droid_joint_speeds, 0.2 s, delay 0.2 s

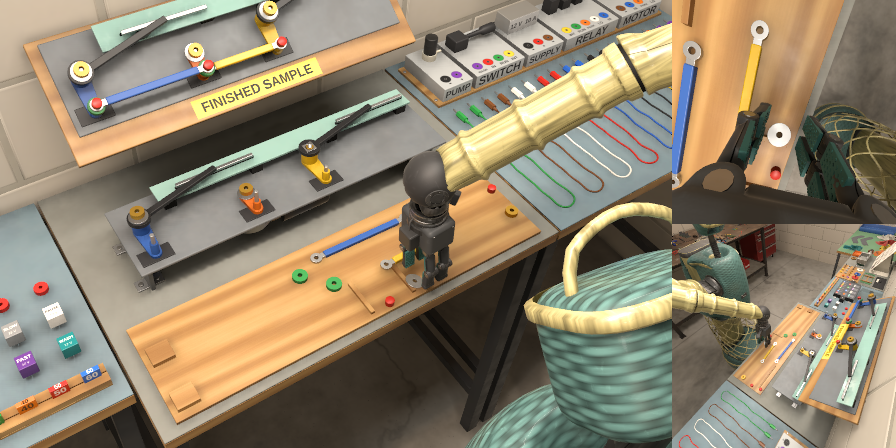R joints 147 42 26 132 -71 -58 156, 543 -258 50, -1 -10 -100, -100 8 0, 44. Torso joints 543. Camera -17 416 1120, 51 -42 -75, -61 -79 3

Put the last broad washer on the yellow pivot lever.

[-0.05, -0.02, -0.03, 0.00, -0.05, 0.06, 0.03, 0.60, 0.000]
